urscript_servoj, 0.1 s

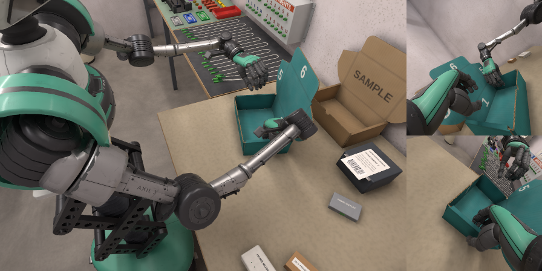R joints 44 18 -28 67 61 -83 -62, 549 -116 49, 0 -4 -100, 18 98 -4, 27, tips 15 26 124, 21 68 125, 4 68 125, -13 69 122, -28 71 109. L joints 46 24 -30 57 114 -69 -85, 583 81 140, 14 -65 -75, -14 73 -67, 26, tips 15 -26 124, 21 -67 125, 4 -68 125, -13 -68 121, -27 -70 109. Torso joints 342. Base. Camera 189 -517 693, 20 62 -76, 94 -34 -4
servoj([0.7602, 0.3064, -0.4825, 1.1732, 1.0707, -1.4440, -1.0859]) # right
rq_move(182) # right
set_thumb([0.015, 0.026, 0.124]) # right
set_index([0.021, 0.068, 0.125]) # right
set_middle([0.004, 0.068, 0.125]) # right
set_ring([-0.013, 0.069, 0.122]) # right
set_little([-0.028, 0.071, 0.109]) # right
servoj([0.8008, 0.4119, -0.5250, 0.9975, 1.9918, -1.2094, -1.4829]) # left
rq_move(185) # left
set_thumb([0.015, -0.026, 0.124]) # left
set_index([0.021, -0.067, 0.125]) # left
set_middle([0.004, -0.068, 0.125]) # left
set_ring([-0.013, -0.068, 0.121]) # left
set_little([-0.027, -0.070, 0.109]) # left
set_torso([0.342])
set_base([0.000, 0.000, 0.0000])

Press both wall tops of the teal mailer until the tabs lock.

servoj([0.7085, 0.3407, -0.3976, 1.3061, 1.1195, -1.4364, -0.9840]) # right
rq_move(193) # right
set_thumb([0.015, 0.028, 0.124]) # right
set_middle([0.004, 0.068, 0.124]) # right
set_little([-0.028, 0.070, 0.109]) # right
servoj([0.8842, 0.3567, -0.5295, 0.8249, 1.9921, -1.2734, -1.5542]) # left
set_thumb([0.014, -0.026, 0.124]) # left
set_index([0.021, -0.068, 0.125]) # left
set_base([0.000, 0.000, 0.0001])
